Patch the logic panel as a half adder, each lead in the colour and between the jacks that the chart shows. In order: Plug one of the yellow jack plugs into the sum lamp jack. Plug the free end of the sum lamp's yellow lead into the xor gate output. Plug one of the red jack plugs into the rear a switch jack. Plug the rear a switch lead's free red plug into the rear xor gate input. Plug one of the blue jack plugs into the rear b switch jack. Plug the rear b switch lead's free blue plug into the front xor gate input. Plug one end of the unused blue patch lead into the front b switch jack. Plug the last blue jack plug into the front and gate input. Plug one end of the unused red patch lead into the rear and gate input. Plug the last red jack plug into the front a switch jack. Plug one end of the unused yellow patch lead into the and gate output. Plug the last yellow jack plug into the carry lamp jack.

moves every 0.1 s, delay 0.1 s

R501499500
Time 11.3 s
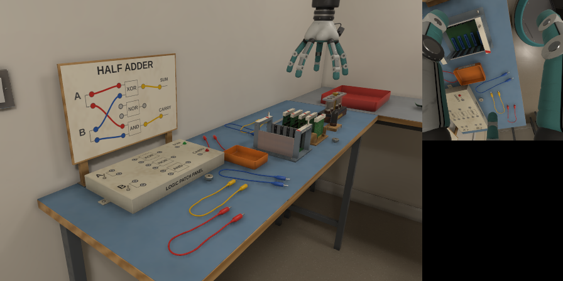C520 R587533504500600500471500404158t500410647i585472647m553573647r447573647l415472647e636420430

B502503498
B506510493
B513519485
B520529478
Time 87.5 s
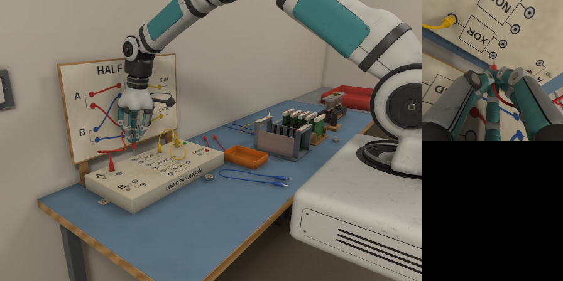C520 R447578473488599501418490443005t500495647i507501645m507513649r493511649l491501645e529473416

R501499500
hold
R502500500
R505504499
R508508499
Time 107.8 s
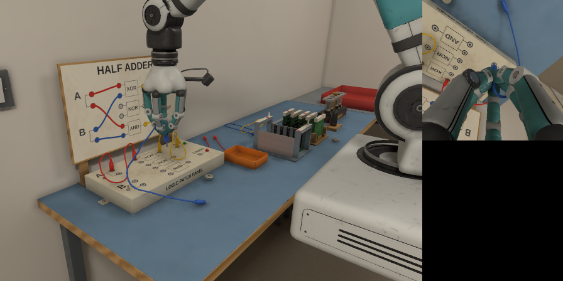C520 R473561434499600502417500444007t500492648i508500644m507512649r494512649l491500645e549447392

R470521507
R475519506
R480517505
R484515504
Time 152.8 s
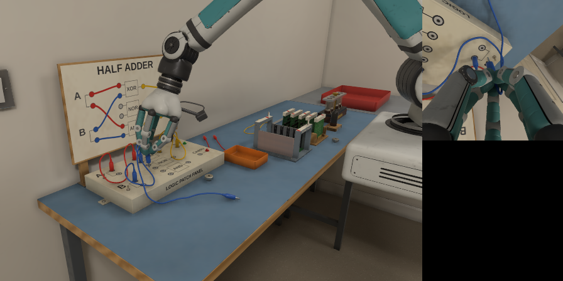C520 R464574434469592477424461448006t500492646i507501644m507511649r493511649l493501644e566458431

R496510501
R499508501
R501505500500500501500
hold
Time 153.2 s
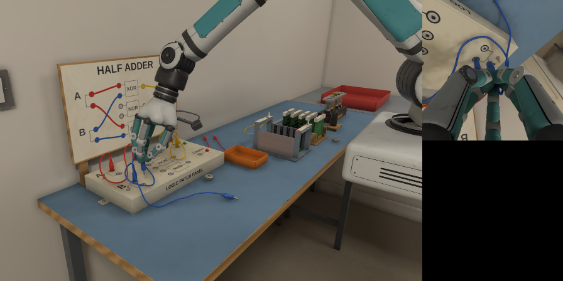C520 R462578434467592477424460449006t500492646i507501644m507511649r493511649l493501644e563460432

R502500500
hold
hold
hold
hold
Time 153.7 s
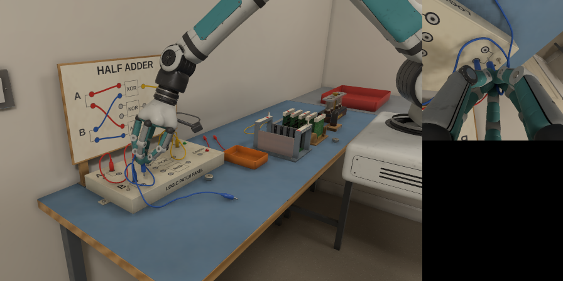C520 R462579434467591477424460449006t500492646i507501644m507511649r493511649l493501644e563460432

hold
R502498501
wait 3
R504504500500499498500
R506509500500499497500
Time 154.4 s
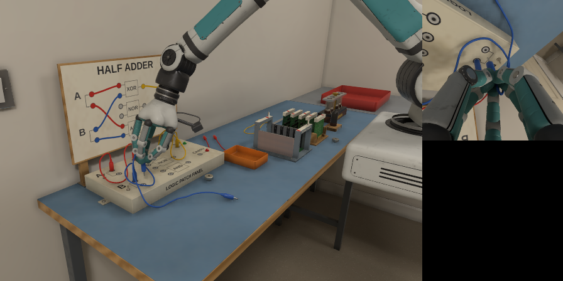C520 R463580434468592477424460449006t500492646i507501644m507511649r493511649l493501644e563461432

R503510499
R500507499
R499502499
hold
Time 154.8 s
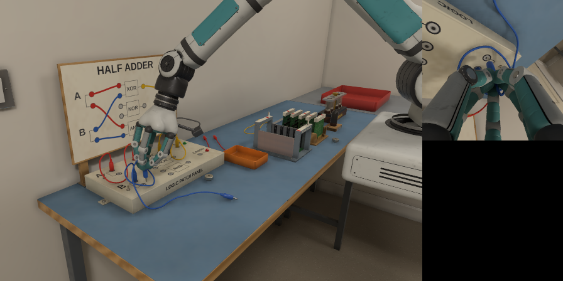C520 R463583434470592477423462448006t500492646i507501644m507511649r493511649l493501644e561462432

hold
hold
R500500501
R499502502
R498503501
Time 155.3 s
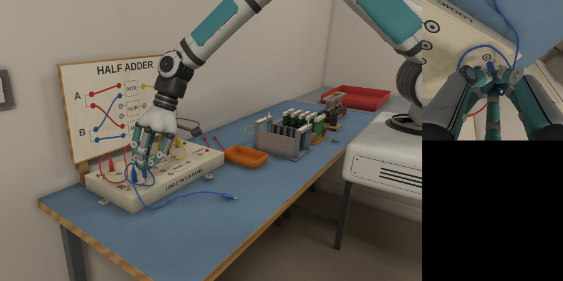C520 R463584434470592477423462448006t500492646i507501644m507511649r493511649l493501644e561463432

R498503500
R498503499
R499503500501500500500
R501503500
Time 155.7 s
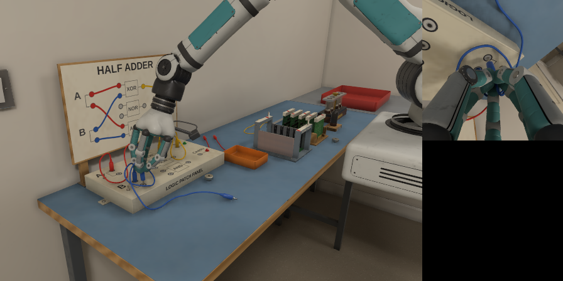C520 R461585434470593477423462448006t500492646i507501644m507511649r493511649l493501644e559465432

R502503500
hold
R502501501
hold
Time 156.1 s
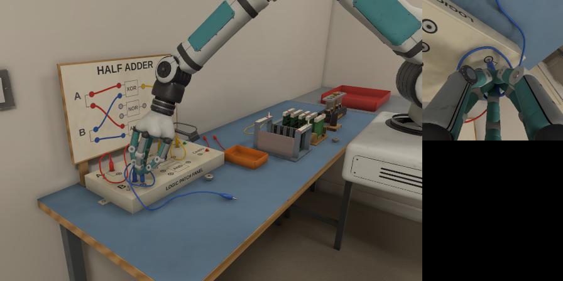C520 R461586434470593477423462448006t500492646i507501644m507511649r493511649l493501644e559465432

hold
R503502500
R503505500
R503507500
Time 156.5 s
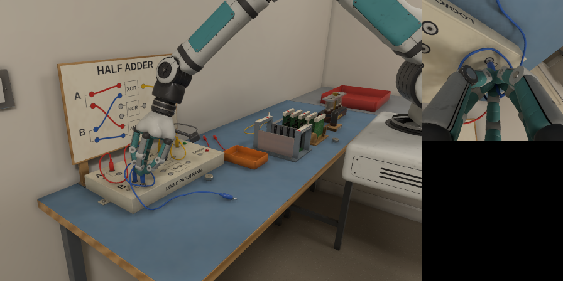C520 R462587434470593477423462448006t500492646i507501644m507511649r493511649l493501644e559465433

R503509500
R502511500
R502511500
R502510500
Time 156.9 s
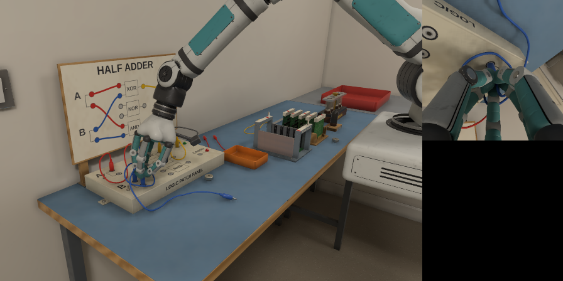C520 R462589434469592477424462448007t500493646i507501643m507512649r493512649l493502644e558466433

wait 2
R501506500
R501502500
R501499500
R501496500
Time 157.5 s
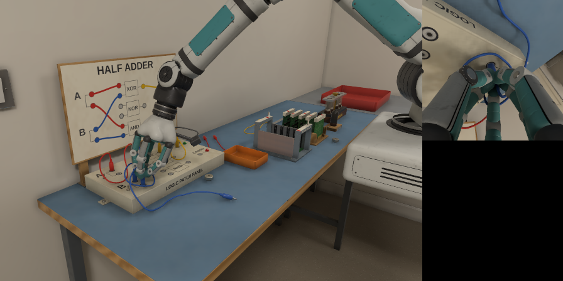C520 R462589434470592477423462448007t500493646i507501644m507512649r493512649l493501643e558466433

R502496500
R502496500
hold
hold
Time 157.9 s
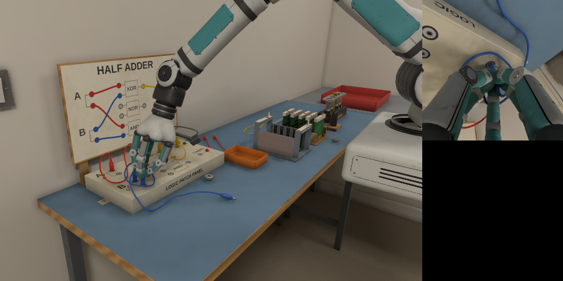C520 R462589434470593477423462448007t500493646i507501644m507511649r493511649l494501644e558465433

Rt500499498i505495502m505506501r495506501l495495502
Rt500487499i509494502m506508501r494508501l491494502
Rt500487498i509494501
Rt500485499i511494502m506508500r494508500l489494502
Rt500479502i508497502m506508500r494507500l491497502
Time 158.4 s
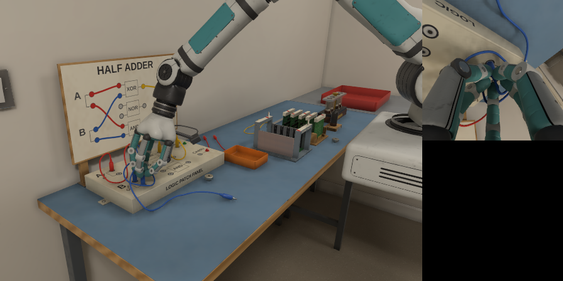C520 R462588434470593477423462448025t500481644i514496645m512518650r488518650l486496645e559465433

Rt500476502m505506499r495506499
Rt500480502i503499501m502502498r497503498
Rm500500497
Rr499501498
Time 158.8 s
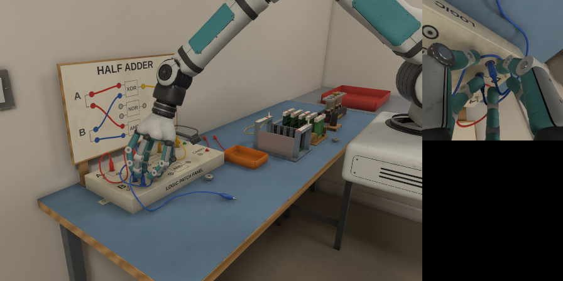C520 R462588434470593477423462448050t500456647i521493647m517523648r484522648l479494647e559465433

Rm500500499
hold
hold
R501496500
R501491500
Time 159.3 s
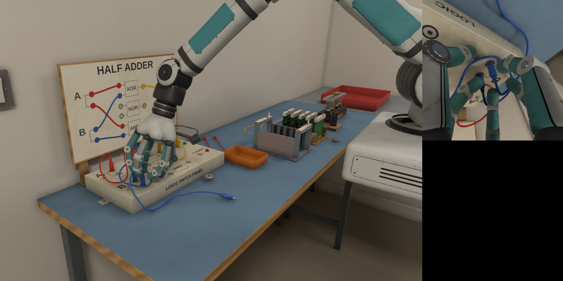C520 R462588434470593477423462448052t500453647i521493647m516523647r484523646l479493647e559465433

R502483500
R503476500500501500500
R508470500500504498500
R515469500499508496500
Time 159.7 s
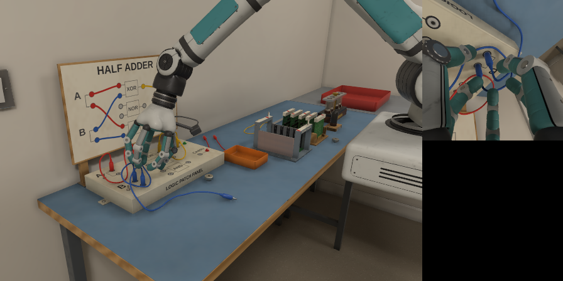C520 R463579434470593478422463450053t500453647i521493647m516523647r484523646l479494647e563460432

R526472500500515495500
R538478500500522493500
R549486499500529491500
R556493500501534489500
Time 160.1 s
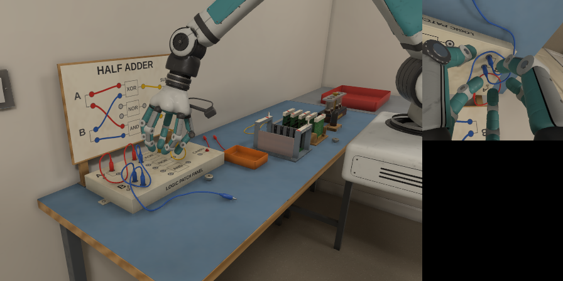C520 R478570434474596486407471477053t500453647i521493647m516523647r484523646l479494647e576450428

R559498500502536490500
R558500500502535492500
R552505500502532493500
R544511500503528495500
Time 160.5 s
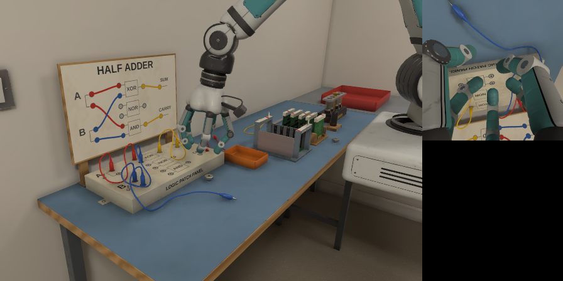C520 R502570435482598500405483525053t500453647i521493647m516523647r484523646l479494647e590443424

R533520500503521496500
R523526500502514498500
R513528500501508499500
R506526500
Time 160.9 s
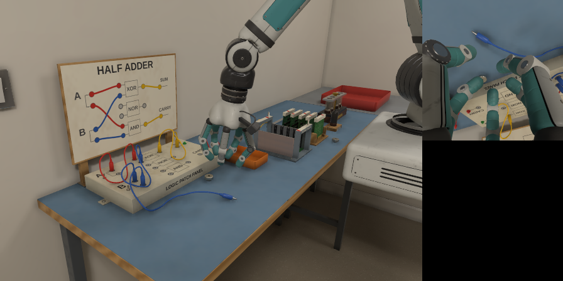C520 R512580435486599507412485546053t500453647i521493647m516523647r484523646l479494647e589443423

R502520500
R501513500
R501505500
hold
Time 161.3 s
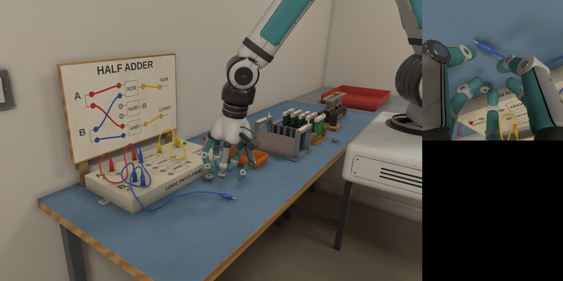C520 R512587435487599507412485546053t500453647i521493647m516523647r484523646l479494647e584445424

hold
R500506500500494500500
R499514500500487499500
R497524499500480499500
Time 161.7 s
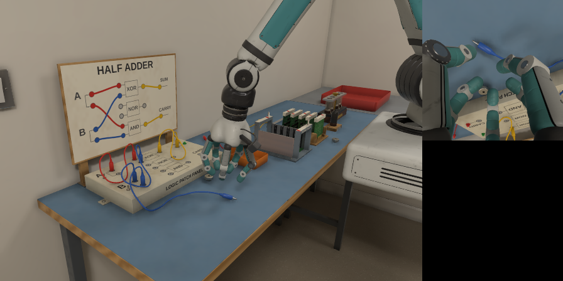C520 R512590435487599506409485538053t500453647i521493647m516523647r484523646l479494647e582447424

R496530498500476500500
R497528499500480501500
R498520500500488501500
R500512500
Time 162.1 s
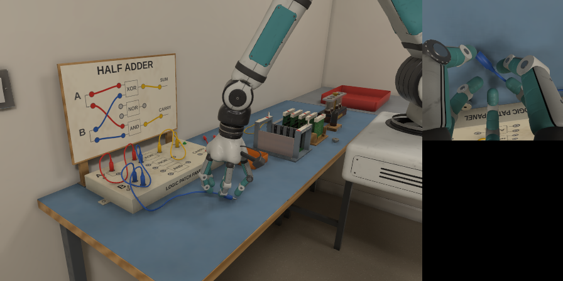C520 R510601434485599502402485512053t500453647i521493647m516523647r484523646l479494647e572452426

R501506499
hold
Rt500499500
Rt500498499
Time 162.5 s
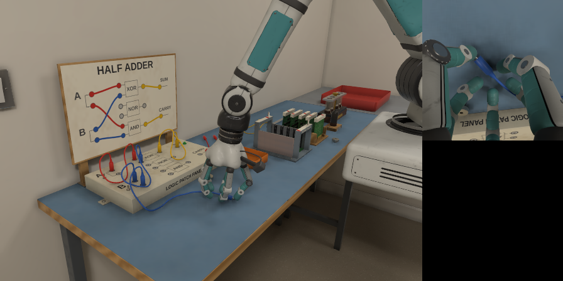C520 R510603434486599502402486511052t500454647i521493647m516523647r484523646l479494647e571453426

hold
Rt500498500i491503500l509503500
hold
Rt500500502i491503500l509503500
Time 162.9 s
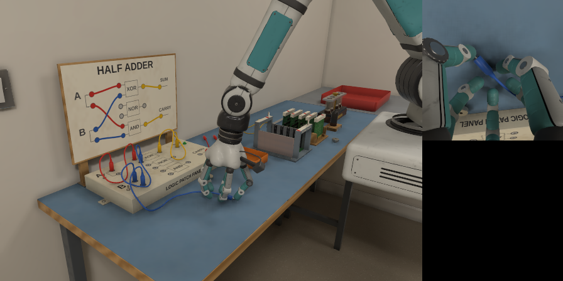C520 R510603434486599502402486511053t500453646i516495647m516523647r484523646l484495647e571453426

Rt500501502i489504498l511503498
R501500501t500502502i492503498l508502498
hold
R500501500500500501500i491502496l506501498
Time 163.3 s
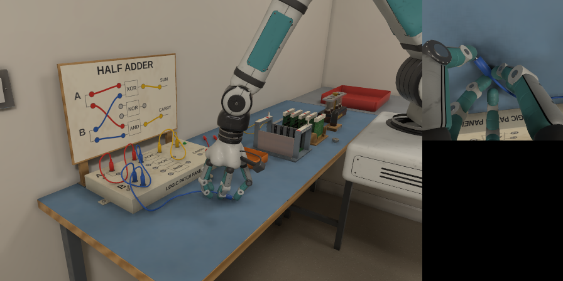C520 R510603434486599502402486511052t500454647i510497647m516523647r484523646l491497647e571453426

R500501500t500499500i488503494l509502496
Rt500498499i485503492l511502494
R500501501500500501500t500498498i483504490l514503492
Rt500497498i481504488l516503490
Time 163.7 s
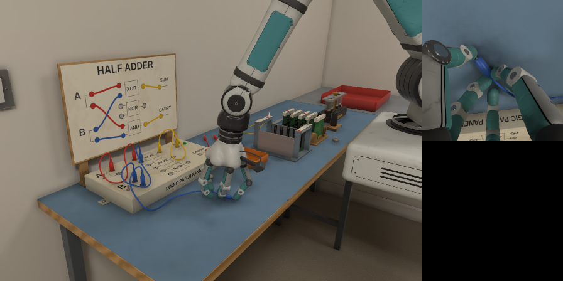C520 R510603434486599502402486510052t500454646i508498647m516523647r484523646l491498647e571453426

Ri481504487l518502488
R501500500
Rt500502502i496499497l505498497
Rt500505503i495498496l508497496
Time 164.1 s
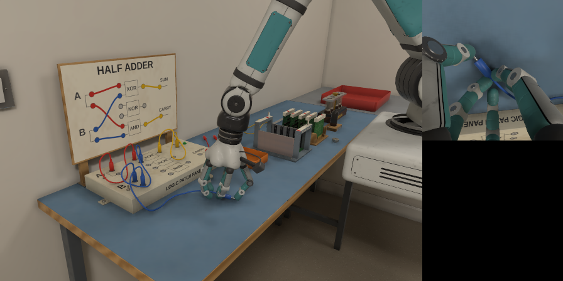C520 R510603434486599502402485510054t500452645i508499647m516523647r484523646l491499647e571454426

R502494500t500507504i493497495l511496494
R502489500t500509502i490497493l513496493
R502482500i486498492l515497492
R503475500t500500498i483500491l516500491
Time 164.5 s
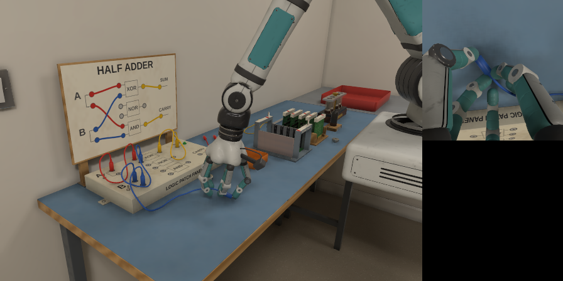C520 R510599434485599502402485510050t500458649i510496646m516523647r484523646l492496646e574451426

R503476500
R503481500
R502489500
hold
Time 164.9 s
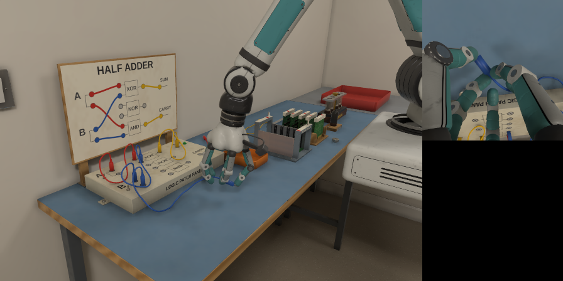C520 R511591434485599502402485510051t500456647i509495647m516523647r484523646l492495647e581447425

Rt500495499i494505497l504505498
Rt500493498i492507496l505507496
Rt500493498i489509494l508509495
Rt500499500i486507492l511506493
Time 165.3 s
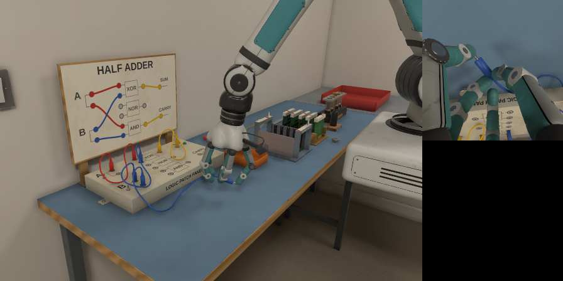C520 R511591434485599502402485510055t500450646i509501647m516523647r484523646l491501647e581447425

Rt500502501i484503491l514502491
Rt500503501i483497490l517496490
Rt500513501i491496494m494492501r506492501l512497493
Rt500512506i490496494l515497491
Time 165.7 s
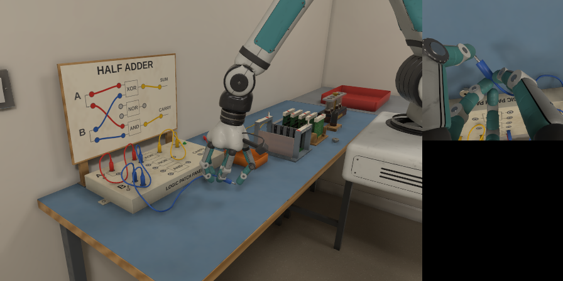C520 R511591434485599502402485510051t500454647i508500646m516522647r484522647l491501646e581447425

Rt500514504i489499493m494492500r506492500l515500490
Rt500517502i488500493m494492500r506492500
Rt500521498i487501492m494492499r506492499l513501492
Rt500521497m494492499r505492499
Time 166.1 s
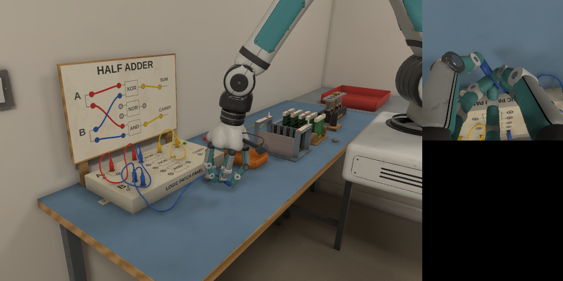C520 R511591434485599502402485510023t500473651i509499646m509513648r491514648l492500645e581447425

Rt500521495r504493498
Rt500523492l512501493
hold
hold
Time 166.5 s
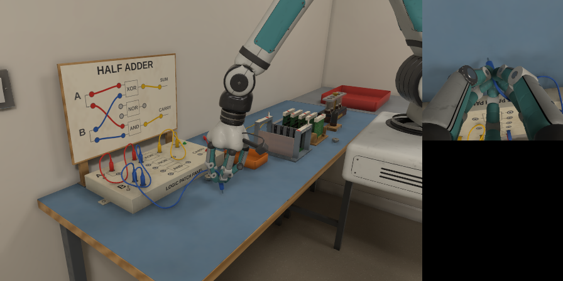C520 R511591434485599502402485510008t500491648i509500646m506512649r492512649l492500645e581447425

Rt500511492
Rt500512490
Rt500516483i488498493m497493496
R501497500t500520479i488496493m496492495
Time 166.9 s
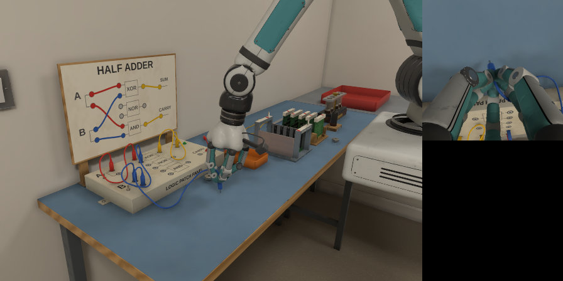C520 R511591434485599502402485510003t500497643i508500645m507511649r493511648l492501645e581447425

R501492500t500515486i490496494r504493497
R501486501500499500500t500510493i490497494r505490496
R498479502499497500500t500504499
R492474505499493500500
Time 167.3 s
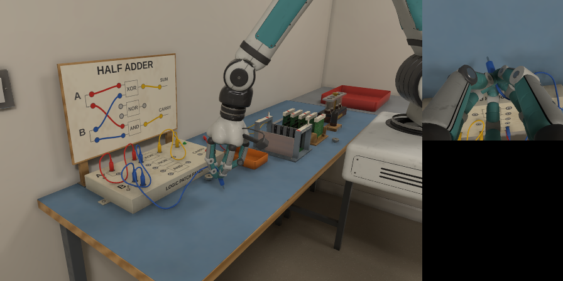C520 R510586434485599501401485509001t500498641i508500645m507510648r494510649l492501645e584446425

R483472510499486500500t500507498m495492495
R474476514499478499500t500511495r505492496
R464484519498471500500t500508496
R457492522497466501500t500505497r505491495
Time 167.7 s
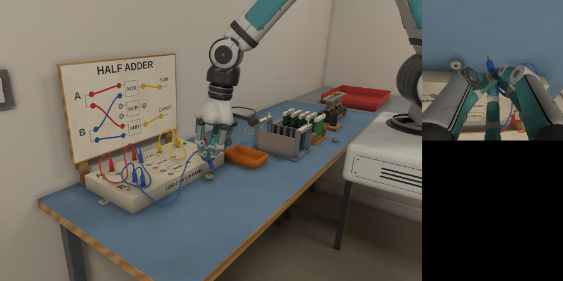C520 R499576439487599495403486479002t500499643i510500646m507511649r493511650l490501646e582447428

R455498523497464502500
R459502522497466503500t500504497
R467504518498473503500
R477504513499480503500
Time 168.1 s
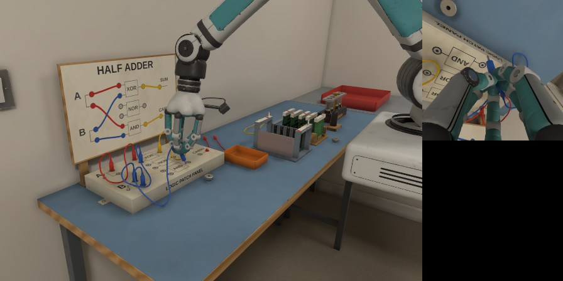C520 R481577448489598485424482438002t500498642i510499646m507511649r494511650l490501646e569456435

R487504507499488502500
R495503504499494502500
R499502501500498501500
hold
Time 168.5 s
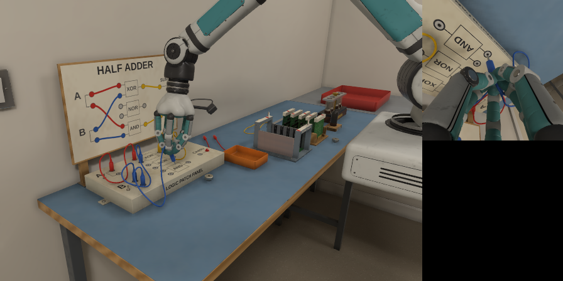C520 R477579450489598482432480429003t500498642i510499646m507511649r494511650l490500646e565460437

R501499500
hold
R503499501499500502500
R507502502495500509500
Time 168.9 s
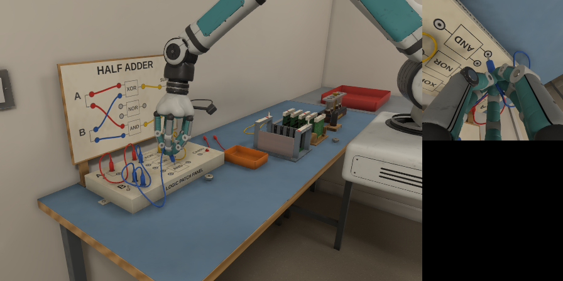C520 R477579450488598482432479430003t500498642i510499646m507511649r494511650l490500646e565460437

R511505504491501515500
R513508505489501519500
R511509505489501519500
R505507503493501512500
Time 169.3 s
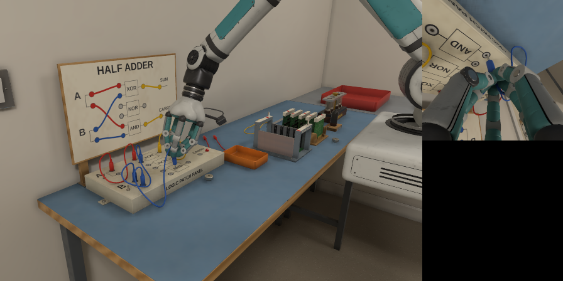C520 R481582451465588468440453435002t500498642i510499646m507511649r494511650l490500646e571457442

R499504501
R498502499500500501500
hold
hold
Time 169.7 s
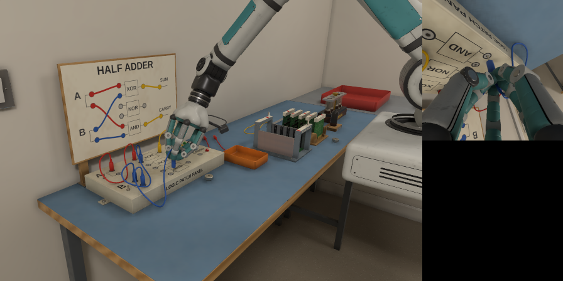C520 R480584451462586467441449437002t500498642i510499646m507511649r494511650l490500646e570457443

R502498500
hold
hold
R499500500
R498500500
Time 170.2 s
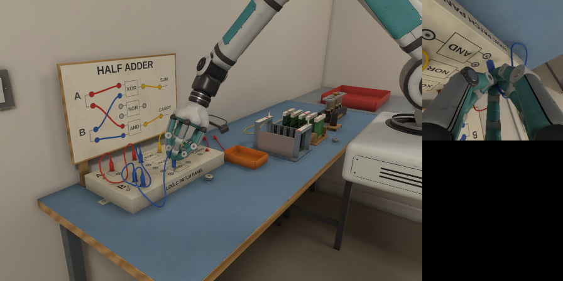C520 R480584451461586467441449437002t500498642i510499646m507511649r494511650l490500646e570458443

R497501500
R497502499
R498503499
R499503499
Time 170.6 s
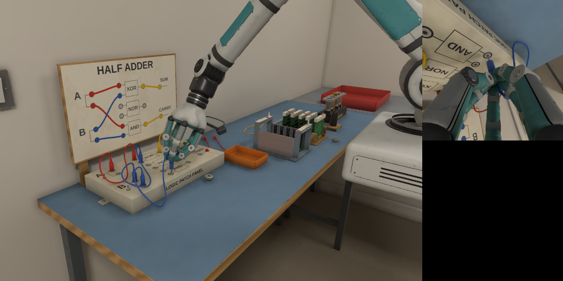C520 R478585451462586467441450437002t500498642i510499646m507511649r494511650l490500646e569459443

R501503499500500501500
R502503500
R503502500501500501500
hold
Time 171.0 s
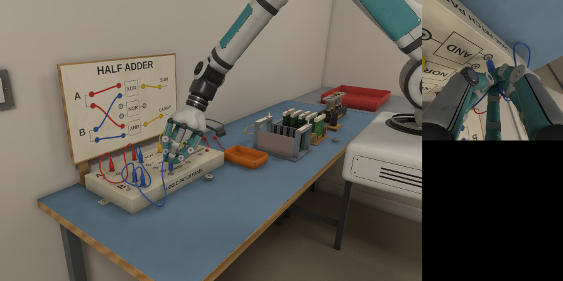C520 R478586451461586467442449436002t500498642i510499646m507511649r494511650l490500646e568459443

hold
R501501500
hold
R502502500
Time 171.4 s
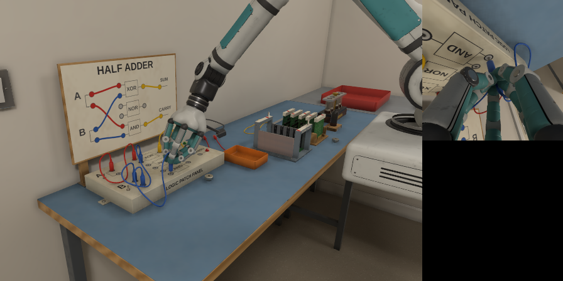C520 R478586451460586468442449436002t500498642i510499646m507511649r494511650l490501646e568459443

R503504500
R503507500
R502508500
R502510500
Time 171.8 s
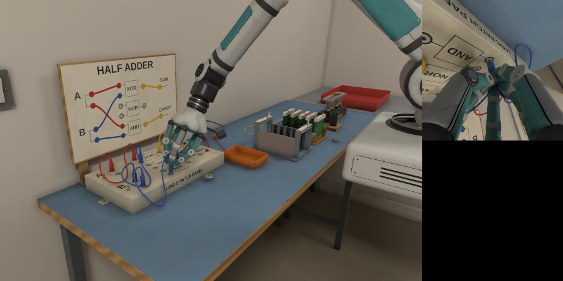C520 R478588451460586468442449436002t500499642i510499646m507511649r494511650l490501646e568460443

R502512500
R502512500
R502511500500500499500
hold
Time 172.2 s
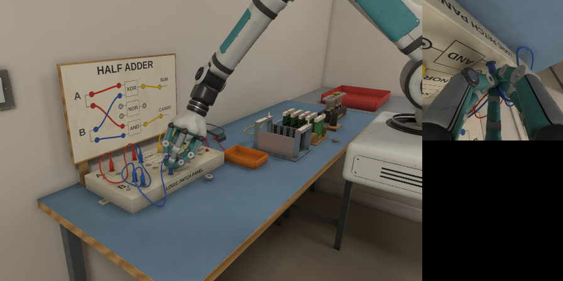C520 R478590451460586467442449436003t500501640i510501645m507513649r494513650l490502646e566461444

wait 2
R502505500
R502502500
R502499500
R503496500
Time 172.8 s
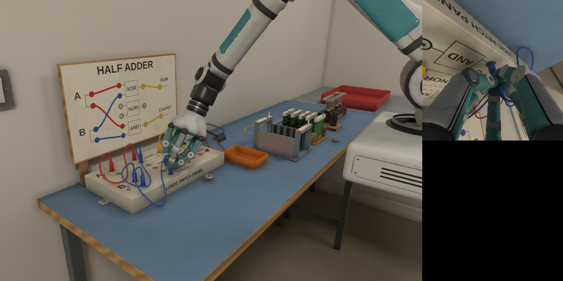C520 R478589451460586467442449437003t500500641i510501645m507512649r494512650l490503646e567461444

R503496500
hold
hold
Rt500483503i508494501m506508501r493507501l492493501
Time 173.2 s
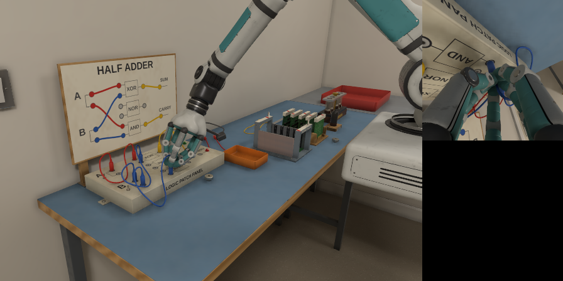C520 R478589451461586467442449436003t500499642i510499646m507511649r493512650l490501646e567460443

Rt500486500
Rt500485500i509495500m506508500l492494500
Rt500479503i507498501m506508500r494508500l493497500
Rt500476504m505507499r494508499l495498500
